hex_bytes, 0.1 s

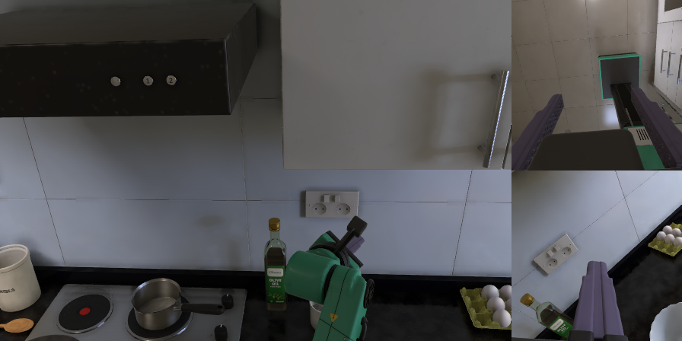R 173 512 717, 48 31 82, 64 51 -58, 0. L -74 428 -30, 0 100 0, 9 0 100, 80. Camera 941, -2 44 90, 100 4 0

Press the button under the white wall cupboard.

7ED7A97FB8A38927ABFFF800800800800800800000
